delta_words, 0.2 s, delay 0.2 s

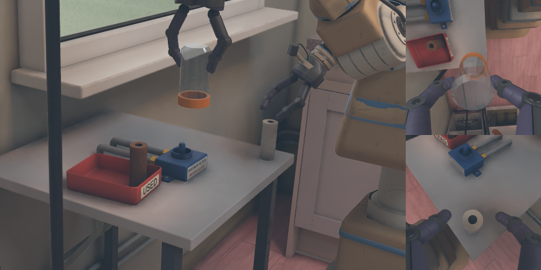R 189 466 1442, -65 72 -25, -35 0 94, 64, tips 0 -41 146, 0 40 147. L 4 287 1138, 0 100 0, 85 0 -53, 46, tips 0 31 145, 0 -31 146. Base. Camera 585, 2 35 94, 100 -6 0

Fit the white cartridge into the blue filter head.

R down 32 near 2 tipaway 0 close 28t500516498i500480497 L right 0 tipaway 0 close 15t500455476i500560460 B500500500
